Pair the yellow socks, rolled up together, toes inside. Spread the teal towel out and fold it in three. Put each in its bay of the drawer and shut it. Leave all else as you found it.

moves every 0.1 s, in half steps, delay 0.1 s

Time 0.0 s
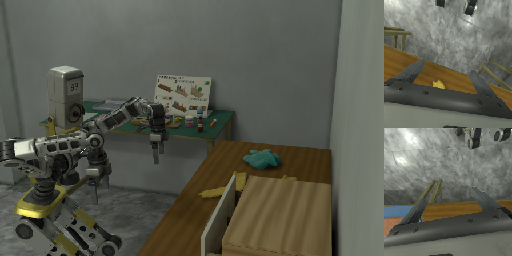C518 R413679598500600500513500599110e342633590 L460683692500600500513500599110e429640757

hold
R500496500 L500498500
R500488500e500488500 L500490500e500488500
R500478500e500476500 L500476500e500476500
R500468500e500466500 L500466500e500466500
R500458500e500460500 L500458500e500460500
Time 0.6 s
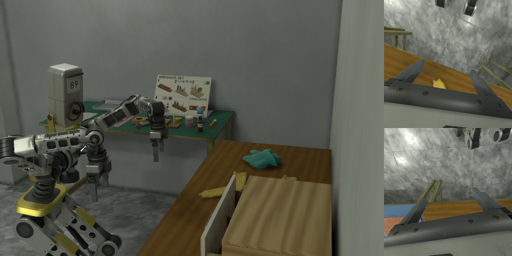C518 R413674598500600500513500599110e342628590 L460678692500600500513500599110e429636757

R500448500e501454501 L500450500e499454499
R500448500e500454503 L500448500e497454497
R500454500e500458503 L500454500e499458499
R500462500e500462500 L500462500e500462500
R500462500e500462500 L500462500e500462500
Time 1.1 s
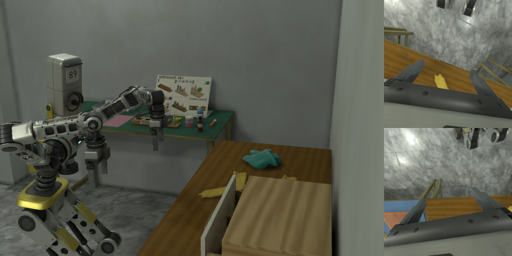C518 R413661598500600500513500599110e342616591 L460665692500600500513500599110e429624756

R500464500e500462500 L500462500e500462500
R500464500e500462500 L500462500e500462500
R500464500e499462499 L500464500e501462501
R500460500e500460500 L500462500e501460501
R500458500e500458500 L500458500e500458500
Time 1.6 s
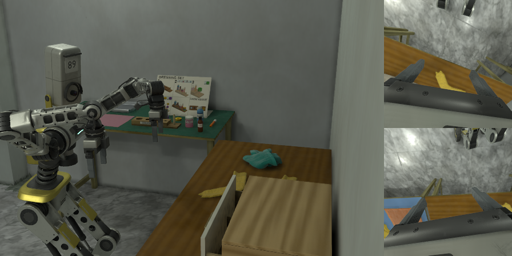C518 R413651598500600500513500599110e342606590 L460655692500600500513500599110e429613756

R500458500e500458500 L500458500e500458500
R500458500e500458500 L500458500e500458500
R500460500e500460500 L500460500e500458500
R500462500e500460500 L500462500e500460500
R500462500e500460500 L500462500e500460500
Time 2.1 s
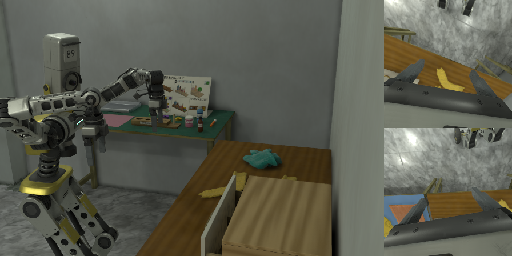C518 R413640598500600500513500599110e342595590 L460644692500600500513500599110e429602756

R500460500e500460500 L500460500e500460500
R500460500e500460500 L500460500e500460500
R500462500e500462497 L500462500e501462501
R500470500e500464497 L500470500e503462503
R500480500e500472497 L500480500e503472503
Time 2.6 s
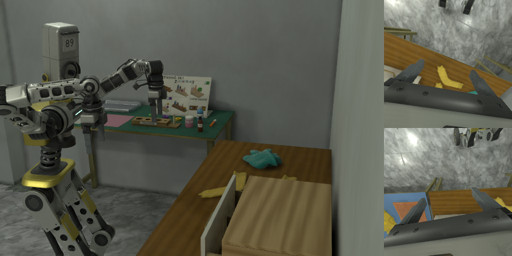C518 R413630598500600500513500599110e342584590 L460634692500600500513500599110e429591756

hold
hold
R500498500 L500498500
hold
L500498500
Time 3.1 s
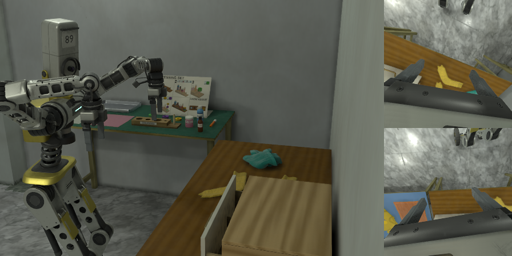C518 R413629598500600500513500599110e342583590 L460633692500600500513500599110e429590757

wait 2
R499502499501502499500
R494504497504504498500
R491506495504506498500
R489510495506508497500
R487512493508510497500
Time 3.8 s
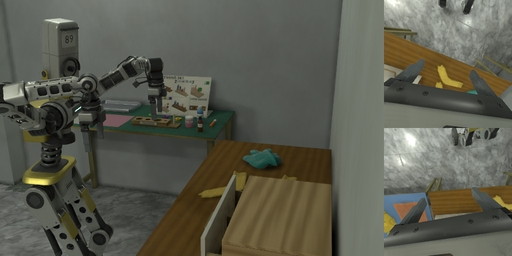C518 R412630597501600502517497599110e340586588 L460633692500600500513500599110e429590757

R486514495511512497500
R486518498513512495500
R487522502515512495500
R489524506515512495500
R492528512518510495500e484548482
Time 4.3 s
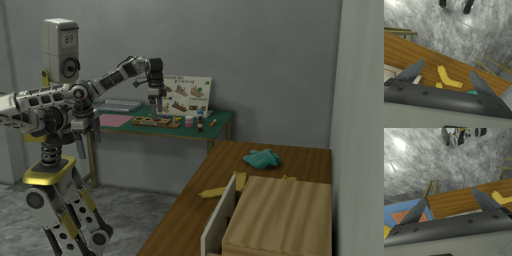C518 R409634596506599513526486596110e335593585 L460633692500600500513500599110e429590757

R496530518520508497500e489558479
R501530525520508497500e498562479
R507530534520506497500e504560482
R511528544521502498500e514558483
R514526552520498499500e522562482
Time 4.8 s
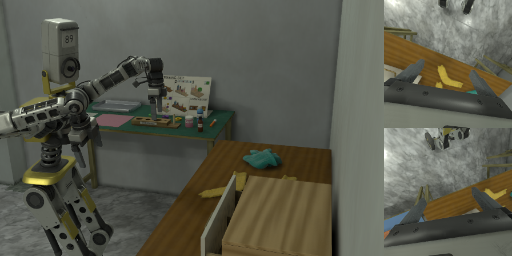C518 R409643603512594531533467589110e334611579 L460633692500600500513500599110e429590757

R517522558518496498500e529562484
R519516565516492498500e541554486
R520510572514490500500
R521506577510488501500
R518502580507484501500e565530495 Le500500500
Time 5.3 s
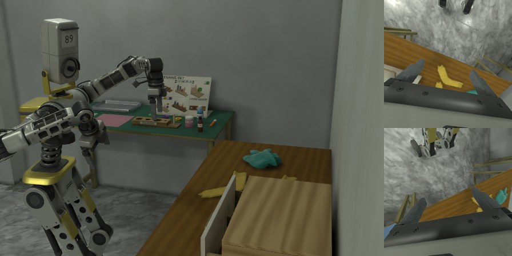C518 R414647620509588546527454584110e346625576 L460632692500600500513500599110e429590757

R514496579503482500500e566514497
R509492580497482500500e571502504 Le500500500
R505494579494482500500e571494506
R499492571492484500500e567484511 Le500496500
R495492564487484499500e564476514 Le499498499
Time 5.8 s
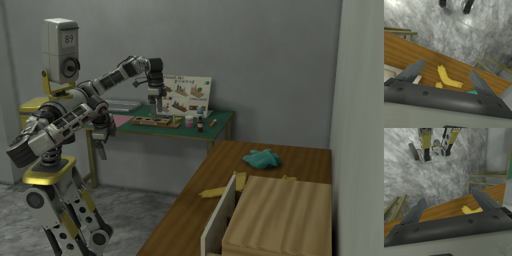C518 R416646642501589545513455588110e364625577 L460632692500600500513500599110e429589757

R493494557483484498500e563470518
R492496550483486498500e553458520
R488498541480488498500e547458520
R488498533479490496500e540454521
R489500526479492496500e533450523
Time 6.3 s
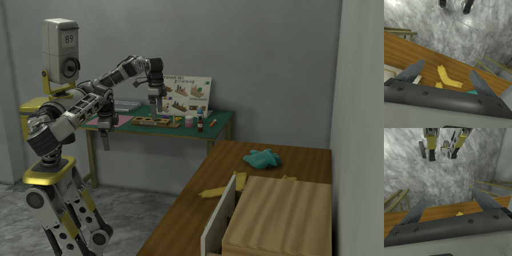C518 R414645655498596529501471596110e378615583 L460632692500600500513500599110e429590757

R489500520479494496500e526450522
R489502514479496496500e523456522
R490502507482498496500e516460521
R493502504483498495500e510462518
R494502503484500496500e509466517
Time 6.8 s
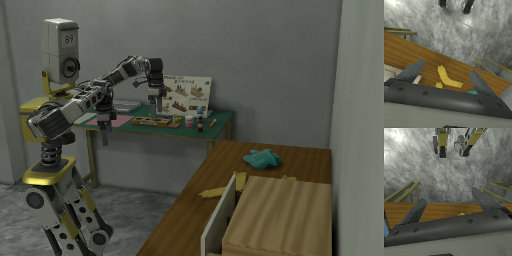C518 R411646659501599510496490599110e384603588 L460632692500600500513500599110e429589757

R496502502487500496500
R497500500491500497500e503480511
R497500497493500499500
hold
hold
